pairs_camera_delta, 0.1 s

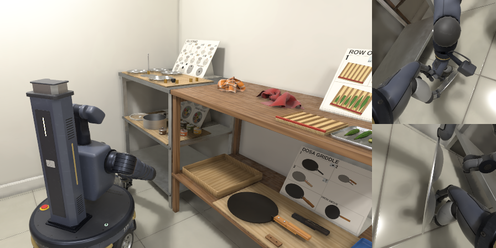R -466 510 2025, -2 96 26, -2 -26 96, 23, tips 15 27 125, 24 67 126, 6 65 125, -10 40 66, -21 39 60. L -530 364 1993, -8 94 33, -100 -8 -4, 29, tips 15 -26 124, 24 -70 126, 6 -70 126, -10 -40 66, -22 -39 60. Base. Camera 1168, 2 -95 -33

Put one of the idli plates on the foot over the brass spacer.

R: position x=+0 y=+1 z=+0 rotation rx=-0.2 ry=-0.3 rz=+0.0 grip=+1 thumb thumb_x=+0 thumb_y=+0 thumb_z=+0 index index_x=+0 index_y=+2 index_z=+0 middle middle_x=+0 middle_y=+0 middle_z=+1 ring ring_x=+0 ring_y=+0 ring_z=+0 little little_x=+0 little_y=+0 little_z=+0 | L: position x=+11 y=+2 z=-1 rotation rx=-0.2 ry=-0.1 rz=+0.3 grip=-15 thumb thumb_x=+2 thumb_y=-10 thumb_z=-2 index index_x=+0 index_y=-1 index_z=+0 middle middle_x=+0 middle_y=+0 middle_z=+0 ring ring_x=+0 ring_y=+0 ring_z=+0 little little_x=+1 little_y=+0 little_z=+0 | base forward=+0 left=+0 turn_left=+0.0
